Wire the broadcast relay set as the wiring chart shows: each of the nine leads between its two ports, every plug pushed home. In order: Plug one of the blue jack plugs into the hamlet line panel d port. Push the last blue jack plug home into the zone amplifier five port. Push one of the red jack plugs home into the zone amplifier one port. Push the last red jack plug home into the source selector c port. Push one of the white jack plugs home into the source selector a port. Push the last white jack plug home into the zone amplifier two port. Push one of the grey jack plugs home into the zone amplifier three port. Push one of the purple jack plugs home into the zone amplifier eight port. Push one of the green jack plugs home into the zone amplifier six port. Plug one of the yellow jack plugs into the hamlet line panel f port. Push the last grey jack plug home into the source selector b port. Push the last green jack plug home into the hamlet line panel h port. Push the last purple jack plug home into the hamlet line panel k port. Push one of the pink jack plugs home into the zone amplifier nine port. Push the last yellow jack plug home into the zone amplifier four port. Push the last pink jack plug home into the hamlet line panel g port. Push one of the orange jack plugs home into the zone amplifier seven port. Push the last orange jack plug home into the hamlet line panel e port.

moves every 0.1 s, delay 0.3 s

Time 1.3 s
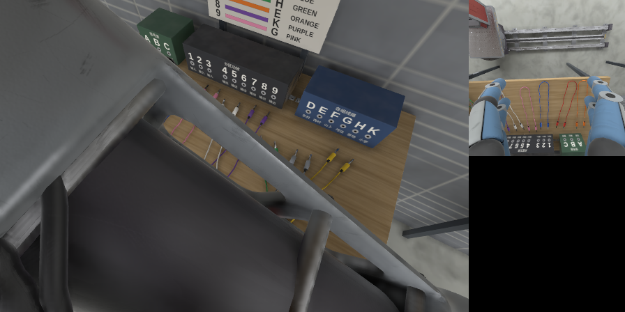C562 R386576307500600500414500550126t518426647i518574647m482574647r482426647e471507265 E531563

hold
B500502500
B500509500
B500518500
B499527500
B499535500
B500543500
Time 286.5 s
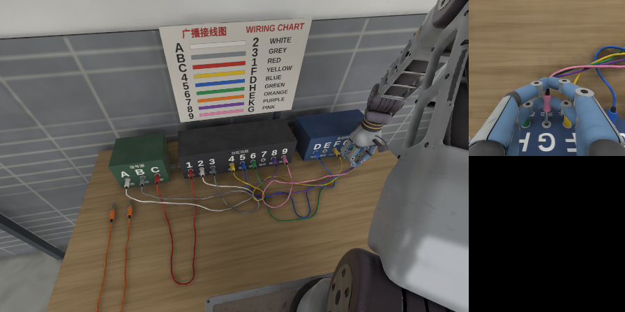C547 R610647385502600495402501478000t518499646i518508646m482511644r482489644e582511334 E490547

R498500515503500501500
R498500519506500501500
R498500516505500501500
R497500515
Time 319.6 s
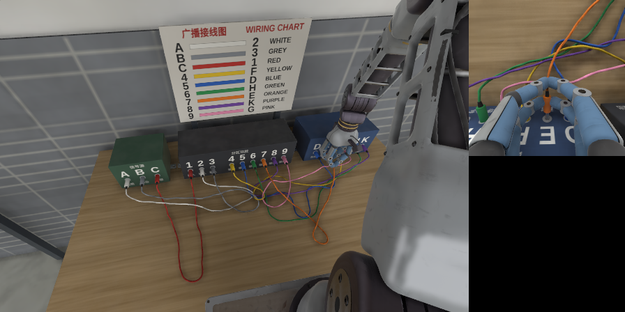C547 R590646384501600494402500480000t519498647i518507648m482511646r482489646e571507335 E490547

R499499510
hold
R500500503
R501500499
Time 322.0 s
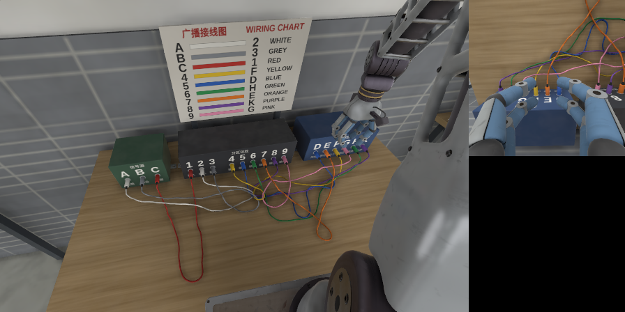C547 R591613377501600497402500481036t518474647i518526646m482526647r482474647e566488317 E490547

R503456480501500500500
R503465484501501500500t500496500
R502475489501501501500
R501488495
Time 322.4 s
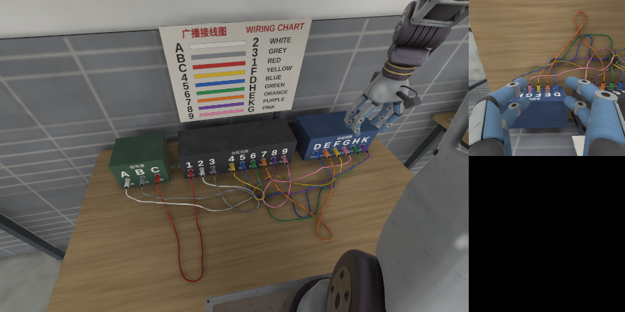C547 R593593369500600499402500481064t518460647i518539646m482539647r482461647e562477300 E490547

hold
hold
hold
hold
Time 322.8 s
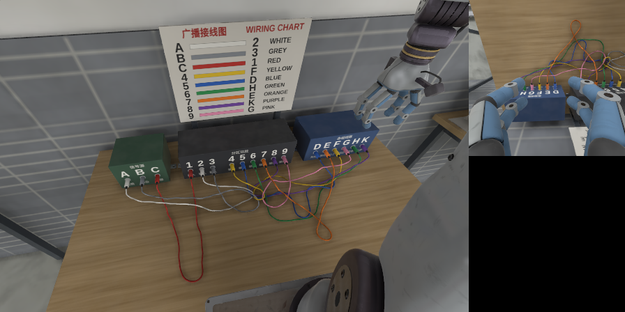C547 R593584365500600500402500482069t518457647i518542646m482543647r482458647e559473291 E490547

hold
hold
hold
hold
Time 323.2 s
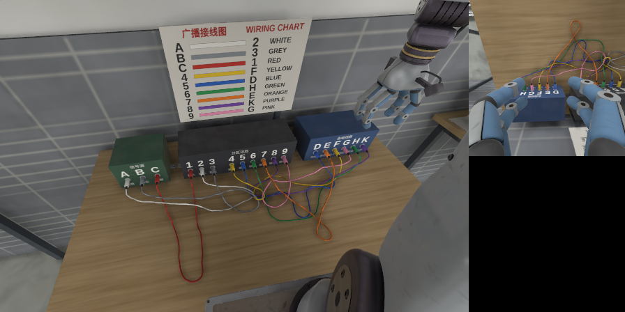C547 R593584365500600500402500482069t518457647i518542646m482543647r482458647e559473291 E490547

hold
hold
hold
hold
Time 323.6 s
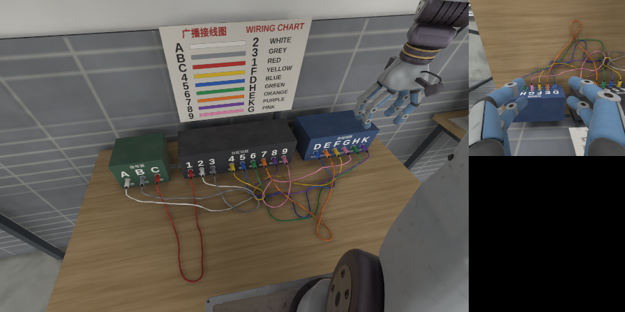C547 R593584365500600500402500482069t518457647i518542646m482543647r482458647e559473291 E490547

done
